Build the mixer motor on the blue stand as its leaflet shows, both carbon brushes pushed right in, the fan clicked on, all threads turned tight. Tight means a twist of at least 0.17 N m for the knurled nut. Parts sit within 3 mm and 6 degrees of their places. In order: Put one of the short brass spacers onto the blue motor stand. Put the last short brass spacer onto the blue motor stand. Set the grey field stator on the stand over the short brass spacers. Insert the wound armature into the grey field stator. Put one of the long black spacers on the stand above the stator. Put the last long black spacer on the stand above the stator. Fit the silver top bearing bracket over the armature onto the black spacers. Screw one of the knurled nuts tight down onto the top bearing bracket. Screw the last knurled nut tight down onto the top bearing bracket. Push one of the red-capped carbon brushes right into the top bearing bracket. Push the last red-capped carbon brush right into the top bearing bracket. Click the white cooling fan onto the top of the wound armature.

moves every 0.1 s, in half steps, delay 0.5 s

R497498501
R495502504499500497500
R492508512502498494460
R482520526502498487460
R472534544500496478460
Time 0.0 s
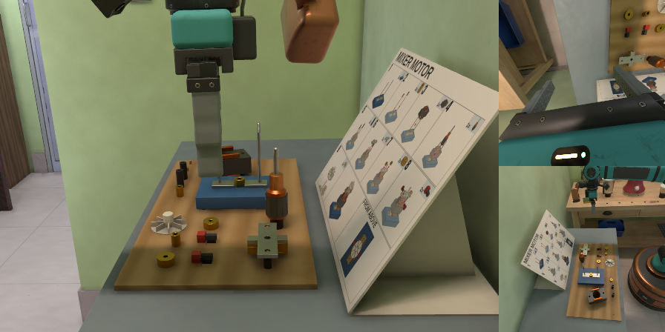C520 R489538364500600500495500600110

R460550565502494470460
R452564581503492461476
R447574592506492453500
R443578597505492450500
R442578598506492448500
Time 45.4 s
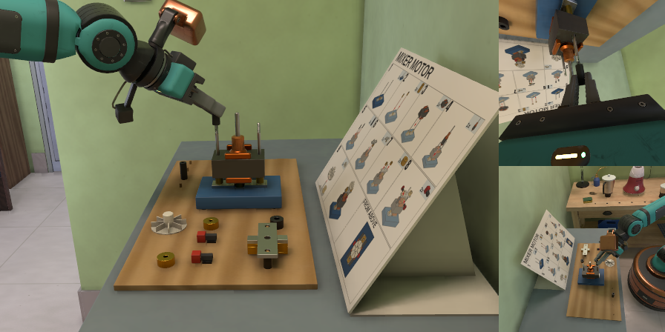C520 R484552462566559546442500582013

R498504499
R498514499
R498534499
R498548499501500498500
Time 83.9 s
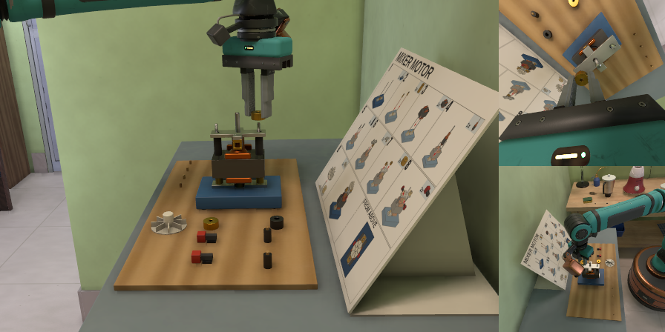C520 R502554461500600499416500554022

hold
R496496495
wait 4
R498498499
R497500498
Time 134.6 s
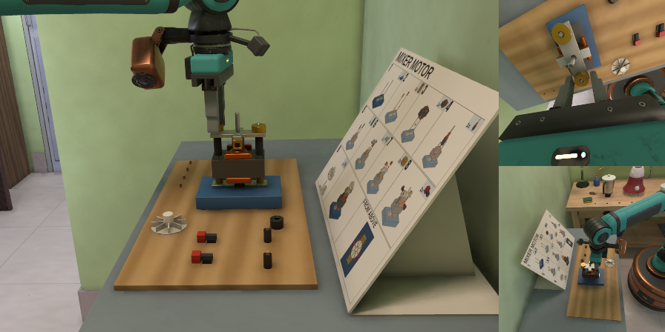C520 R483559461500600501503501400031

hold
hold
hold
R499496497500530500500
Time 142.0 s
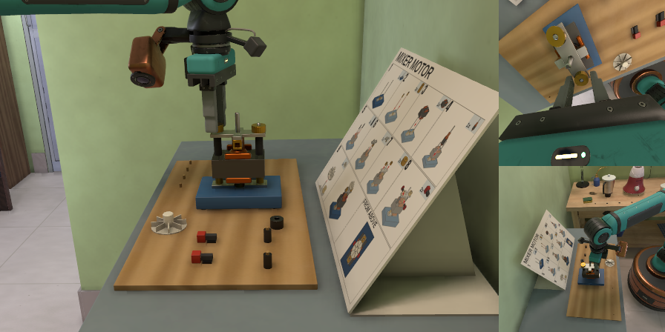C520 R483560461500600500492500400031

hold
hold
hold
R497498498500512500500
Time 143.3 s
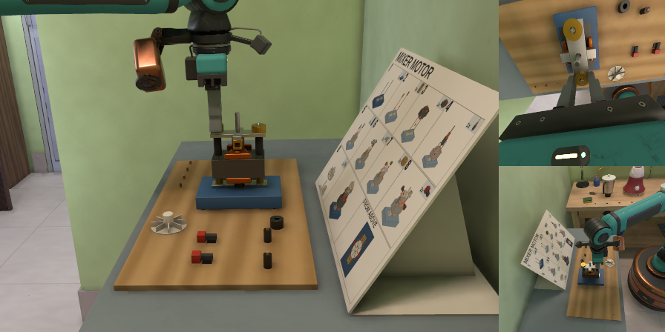C520 R483559461500600500494500400023

R498498496500648500500
R498496496500648500500
R497496498501648498500
R497496498500648500500
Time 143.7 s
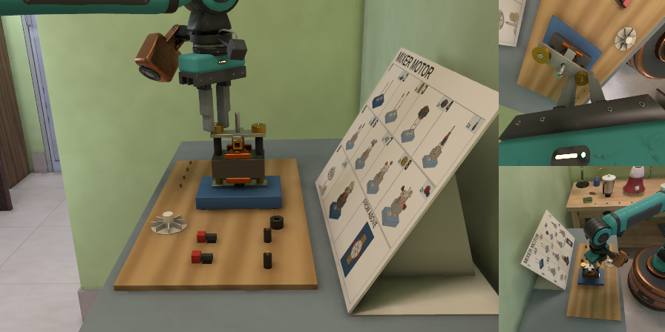C520 R483559461500600500422500438023

R497496498500646500500
R498496496498646499500
R498496496498646499500
R498496496498646499500
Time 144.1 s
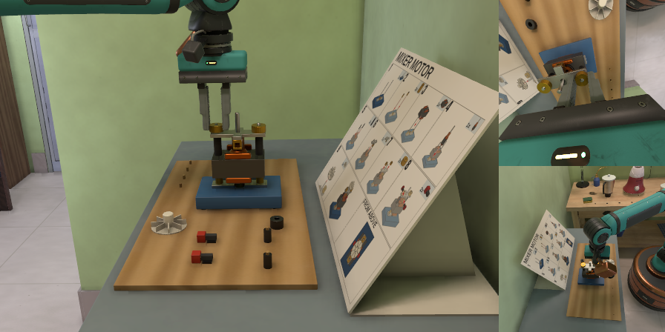C520 R483559461500600500404500527022

R498496496498646499500
R498496496498646499500
R498496496498646499500
R498496496500646500500
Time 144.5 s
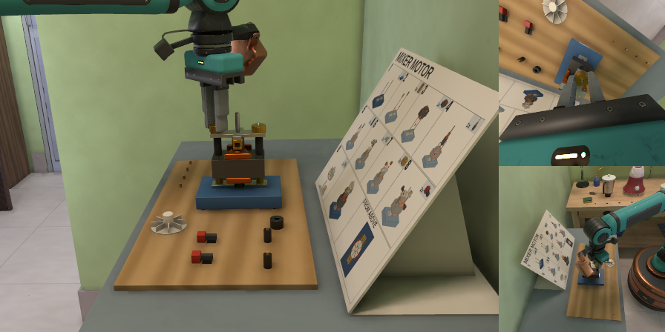C520 R483560461500600500446500584022

R498496496500646500500
R498496496500646500500
R497496498500646500500
R497496498499646502500
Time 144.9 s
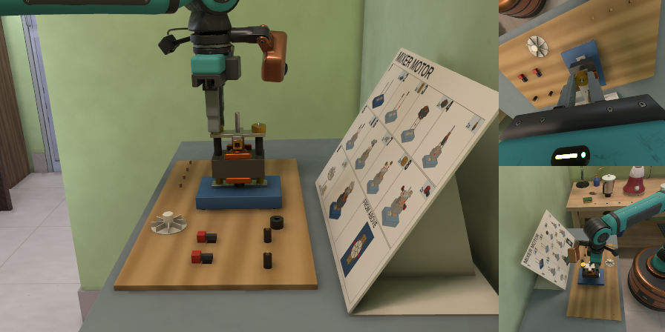C520 R483560461500600500527500596022

R497496498499648502500
R498496496499648502500
R498496496499636502500
R498496496499594502500
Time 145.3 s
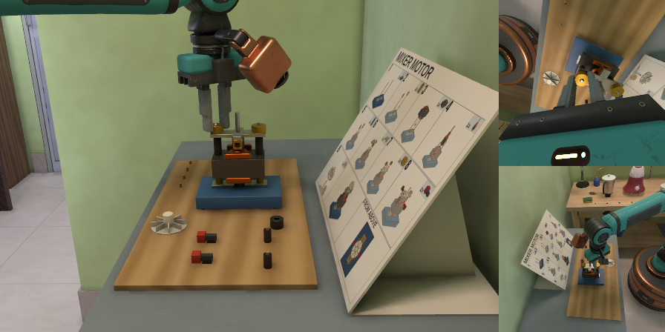C520 R483560461500600501589500545022

R498496496499550502500
hold
hold
R497496498500500500500
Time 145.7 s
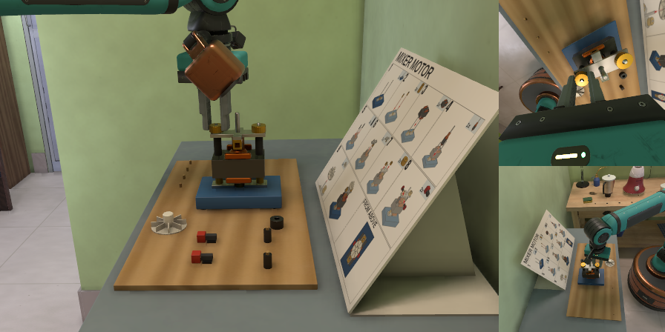C520 R483560461501600500589500454022

hold
hold
R497496498500498500510
R498496496500498500509
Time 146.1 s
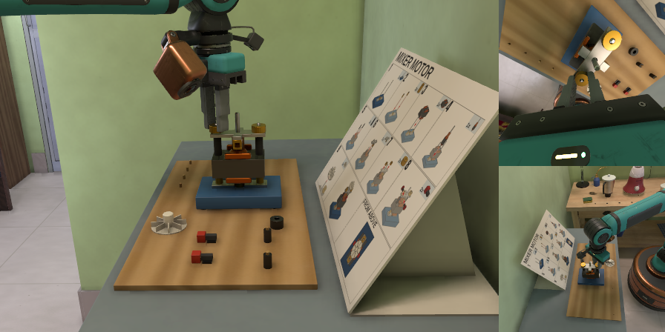C520 R483560461500600500570500429022

R498496496
R499498497500470500500
R498498499500426500500
R498496499500384500500
R497496498500362500500
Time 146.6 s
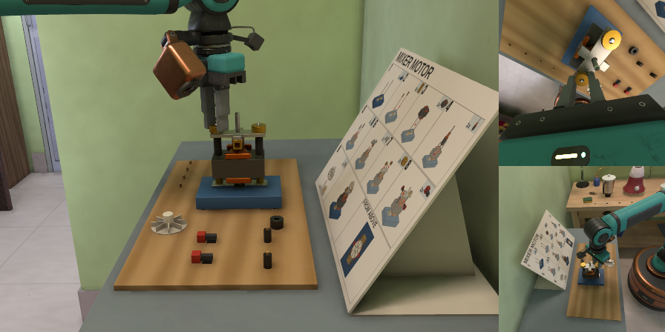C520 R483560461500600500570500428032

R497496498500356500500
R497498498500354500500
R498498499500354500500
R498498499500354500500
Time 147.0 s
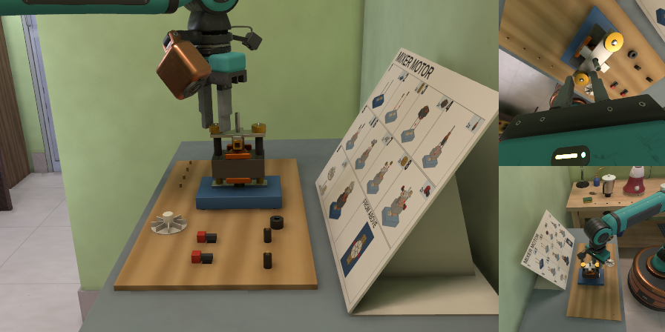C520 R483560461500600500579500439031

R499496497501354498500
R498496496501354498500
R498496496501352498500
R497498498500352500500
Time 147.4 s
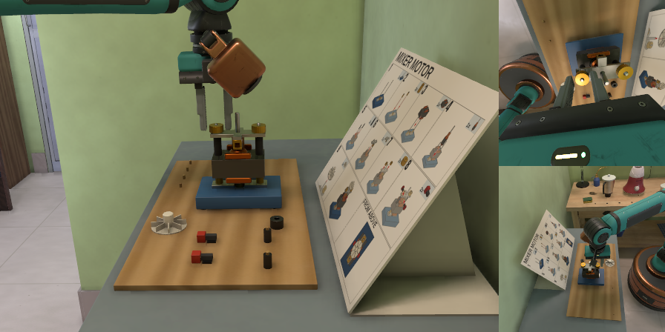C520 R483559461500600500599500514031

R498498499500354500500
R498498499502354501500
R499496497502354501500
R498496496502354501500
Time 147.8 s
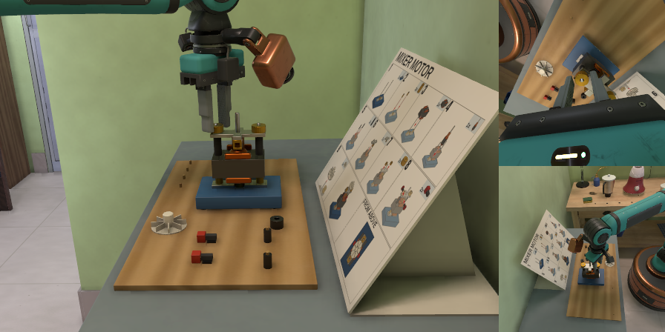C520 R483559461500600500556500583031

R497496498500354500500
R497498498500354500500
R498498499500354500500
R499498497500354500500
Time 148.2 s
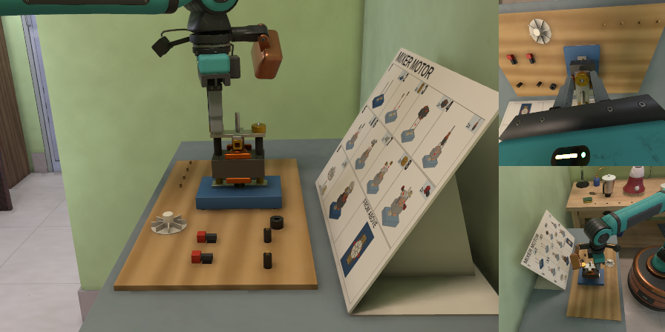C520 R483560461500600499476501597031

R499496497500354500500
R498496499500354500500
R498496499499354502500
R498496499499352502500
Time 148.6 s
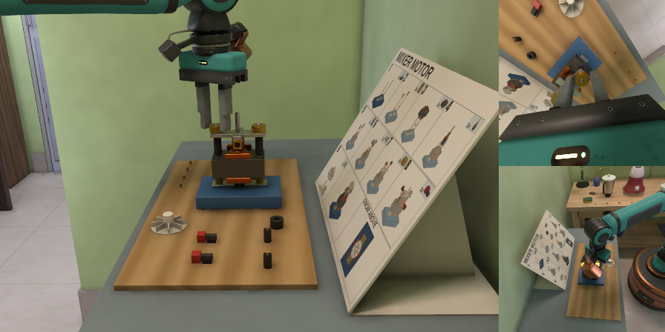C520 R483559461500600500412500547031

R498498499499352502500
R498498496500354500500
R497498498500354500500
R497496498500354500500
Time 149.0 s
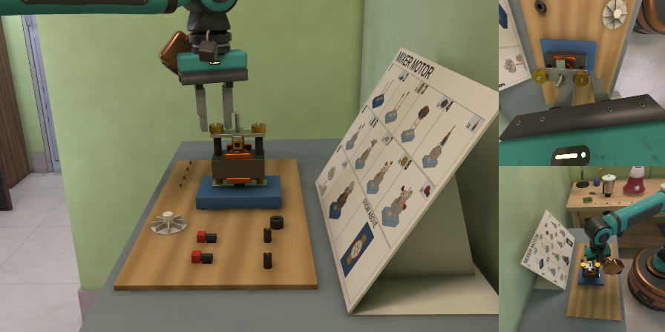C520 R483559461501600500410501456031

R498496499500382500500
R498496499500428500500
hold
R498498499498492499469
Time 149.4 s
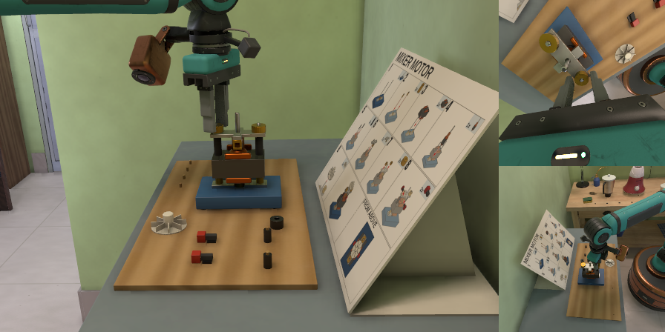C520 R483559461500600500463500407031

hold
hold
hold
R499498497500502500500
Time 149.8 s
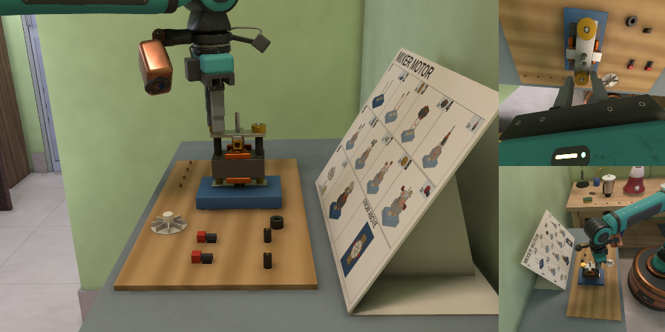C520 R483559461500600500533500406031

R499498497500530500500
R499498497500574500500
R499498497500616500500
R499498497500638500500
R498498496500646500500
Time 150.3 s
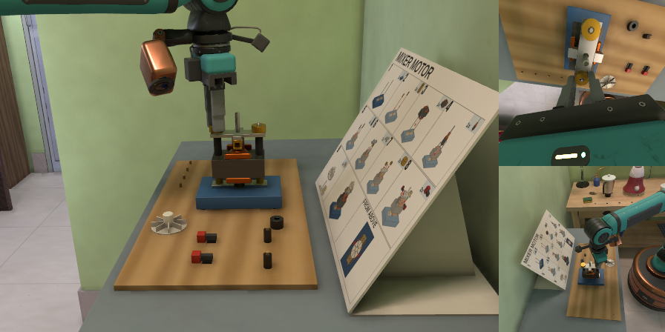C520 R483559461500600500535500406024

R498498496500648500500
R498498496500648500500
R498498496500648500500
R498498496500648500500
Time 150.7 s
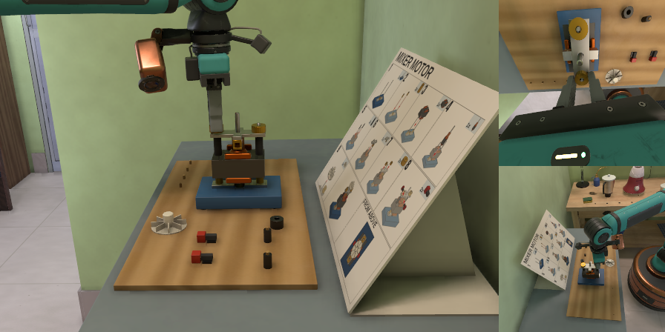C520 R483559461500600500494500400024

R498498496500648500500
R498498496500648500500
R498496496500648500500
R496496495500648500500
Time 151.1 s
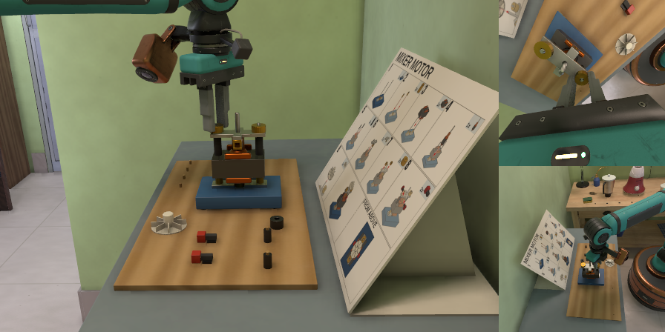C520 R483559461500600500429500429024

R496496495500648500500
R496496495500648500500
R496496495500648500500
R496496495500648500500
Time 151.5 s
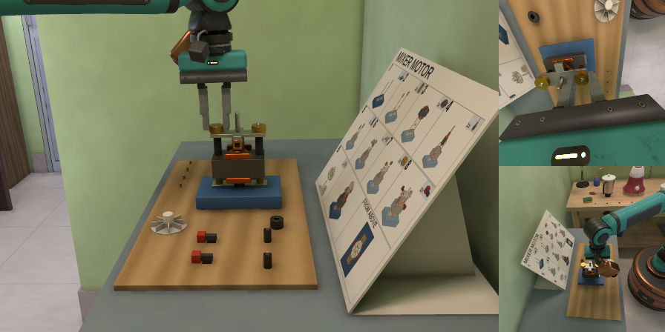C520 R483559461500600500400500505024

R495496497500648500500
R495496497500648500500
R495496497500648500500
R495496497500646500500
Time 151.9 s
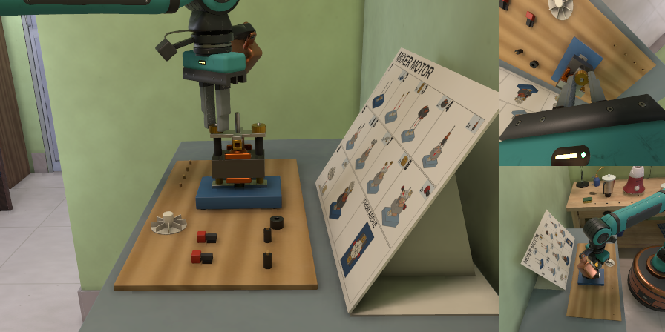C520 R483559461500600500437500578024

R495496497500646500500
R497496498500648500500
R497496498500648500500
R497496498500648500500
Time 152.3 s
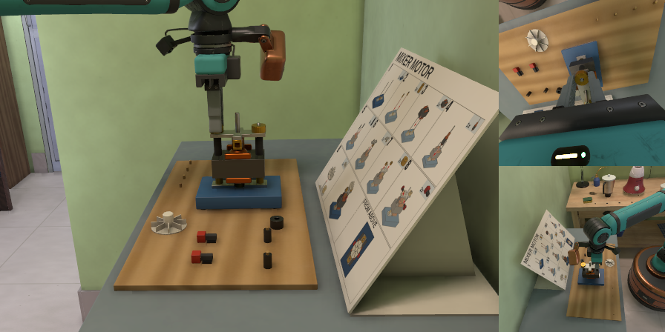C520 R483560461500600500515500599024

R497496498500646500500
R497496498500646500500
R497496498500646500500
R497496498500618500500
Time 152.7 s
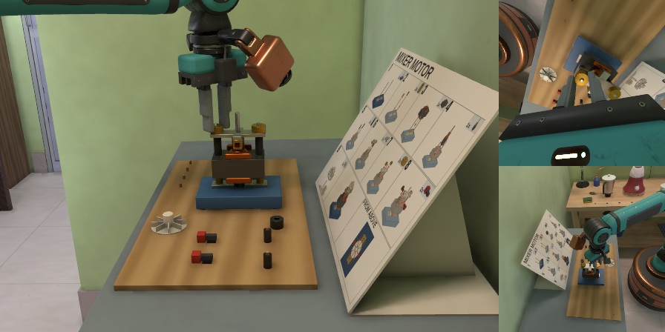C520 R483560461500600500589500546024

R497496498500572500500
hold
R498496499500508500500
hold
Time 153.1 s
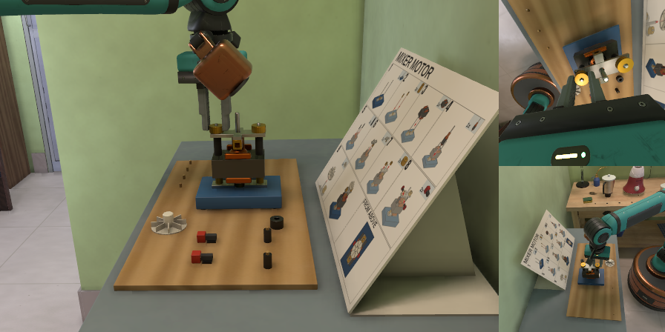C520 R483560461500600500597500475024

hold
R498496499500500500510
R498496499500500500507
hold
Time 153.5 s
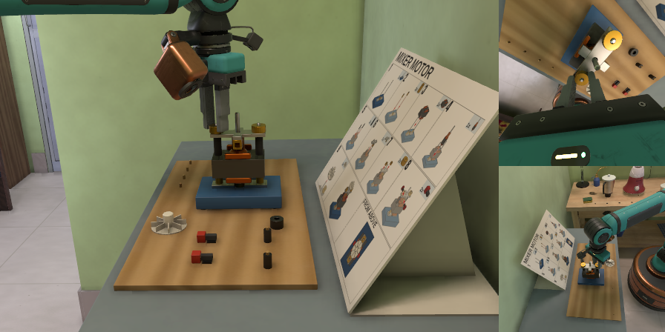C520 R483560461500600500571500430024

hold
R498498496500490500500
R498496496500452500500
R498496496500410500500
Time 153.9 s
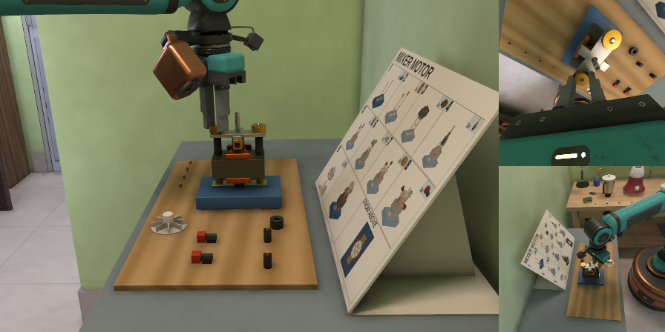C520 R483560461500600500571500429033

R498496499500378500500
R498498499500366500500
R498498499500364500500
R497498498500362500500
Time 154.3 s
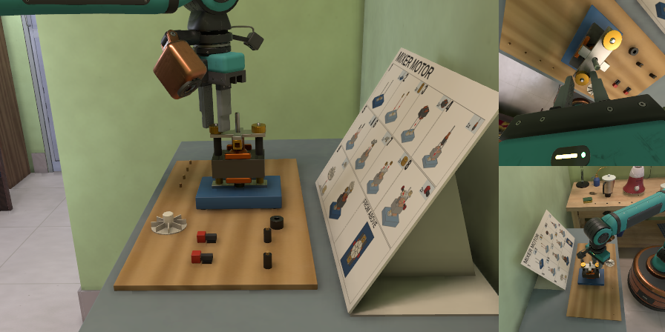C520 R483559461500600500571500430031

R497496498500362500500
R497496498501362498500
R498496496501364498500
R498498496501364498500
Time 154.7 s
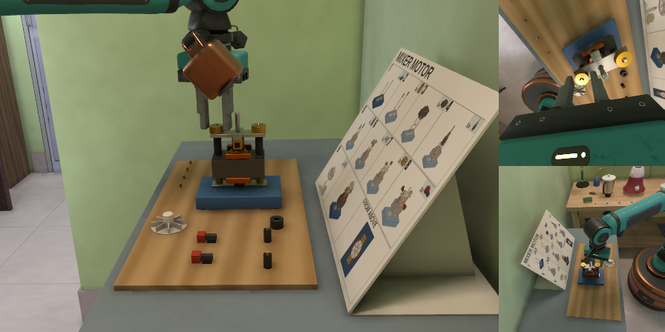C520 R483559461500600500598500480031

R499498497500364500500
R498498499500362500500
R498496499500362500500
R497496498502362501500
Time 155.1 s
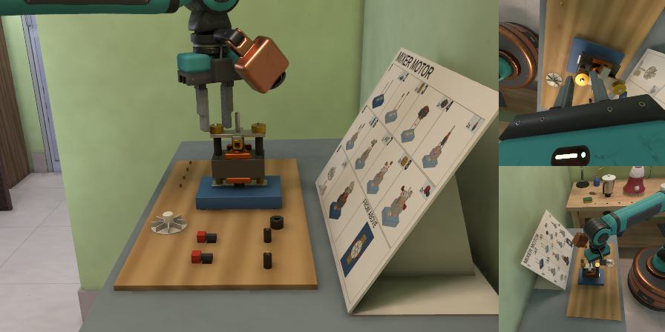C520 R483559461500600499583501555031

R498496496502362501500
R499498497502362501500
R499498497500362500500
R498498499500364500500
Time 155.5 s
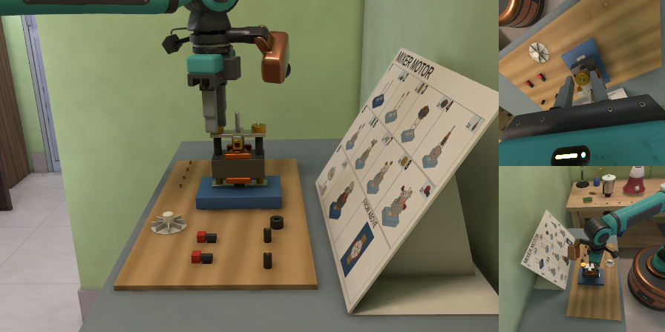C520 R483560461500600499510501599031

R498496499500364500500
R498496499502364501500
R498496499502362501500
R497498498500362500500
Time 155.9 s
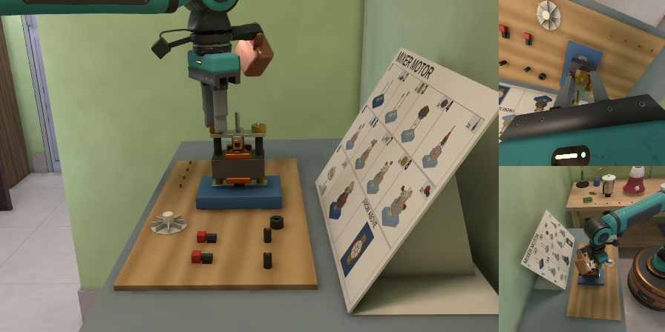C520 R483559461500600500437500577031

R497498498500362500500
R497498498500362500500
R499496497500362500500
R499496497500364500500
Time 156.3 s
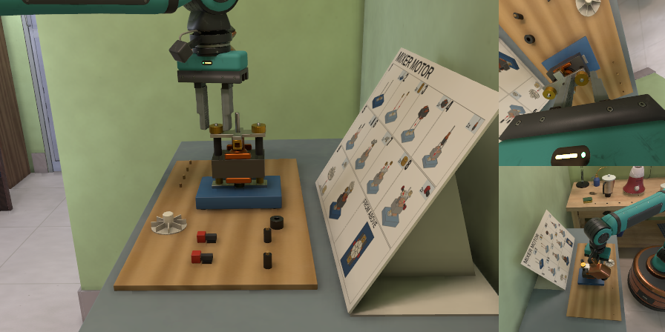C520 R483559461500600500402500520031

R499496497500364500500
R498496499499374502500
R498498499497410501500
R498498499498452499500
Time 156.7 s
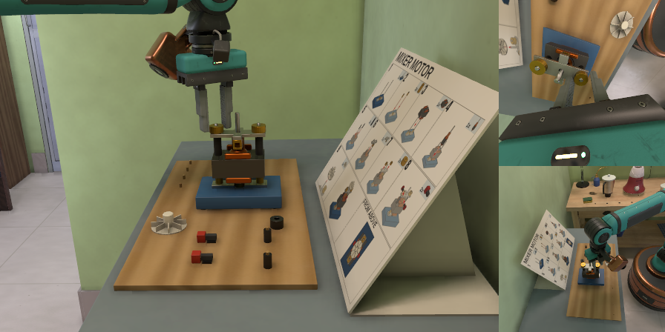C520 R483560461500600500417500445031

hold
R497496498500498500469
hold
hold
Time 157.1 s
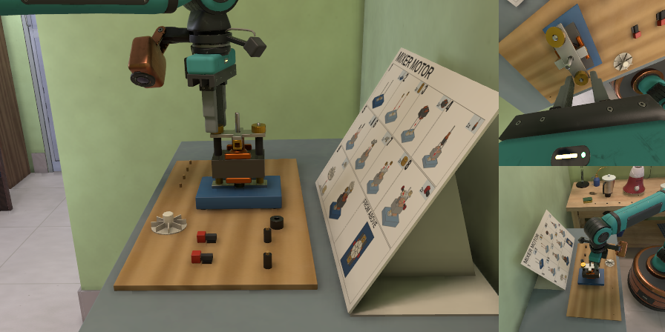C520 R483559461500600501479501402031

R498496496500500500500
R498496496500510500500
R498496496500550500500
R498496496500592500500
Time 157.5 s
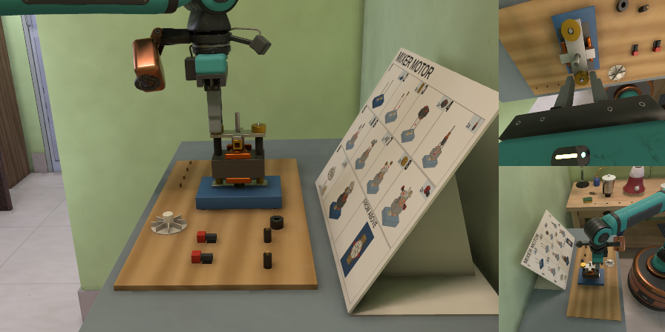C520 R483559461500600500500500400024

R498496496500626500500
R498496496500638500500
R498496496500642500500
R498496496500642500500
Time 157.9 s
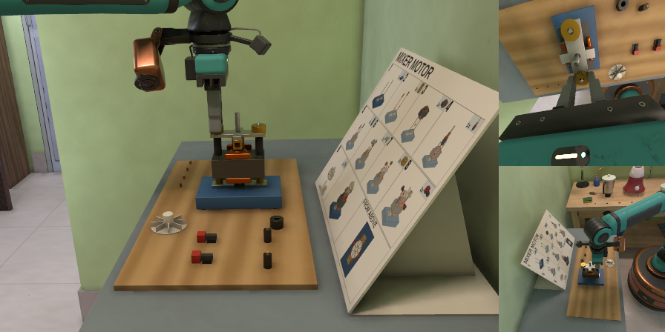C520 R483559461500600500493500400024

R498496496500644500500
R498496496500644500500
R498496496500644500500
R498496496500642500500
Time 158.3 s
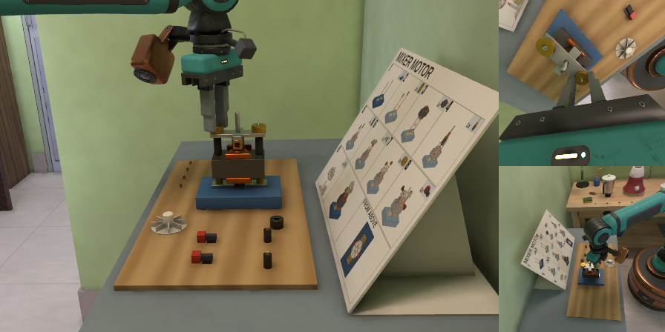C520 R483559461500600500436500423024

R498496496500642500500
R498496496500642500500
R498496496500644500500
R498496496500644500500
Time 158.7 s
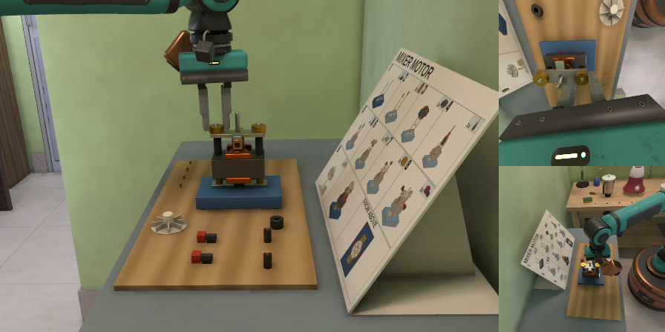C520 R483560461500600500400500504024

R495496497500644500500
R495496497500644500500
R497496498500642500500
R497496498500642500500
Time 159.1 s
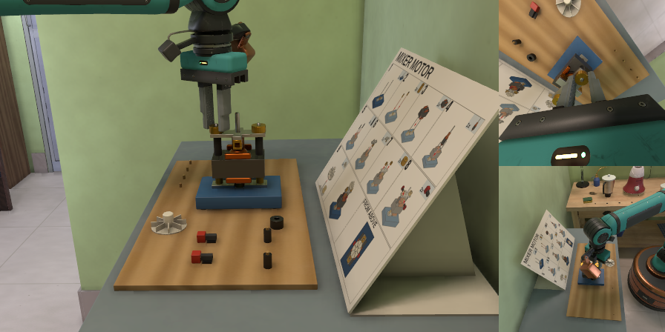C520 R483560461500600500433500575024

R497496498500642500500
R497496498500644500500
R497496498500644500500
R497496498500640500500
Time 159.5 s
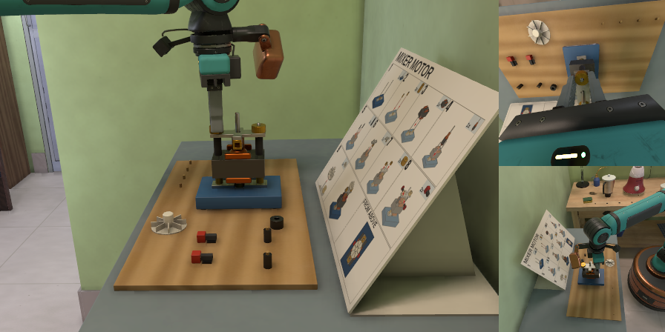C520 R483560461500600500499500600024

R497496498500624500500
R497496498500606500500
R497496498500582500500
R497496498500564500500
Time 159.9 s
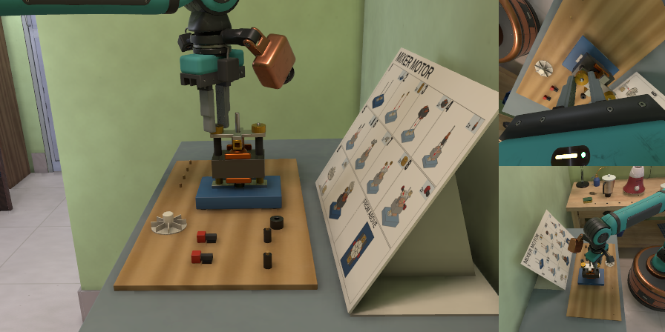C520 R483560461500600500578500562024

R497496498500538500500
hold
hold
hold
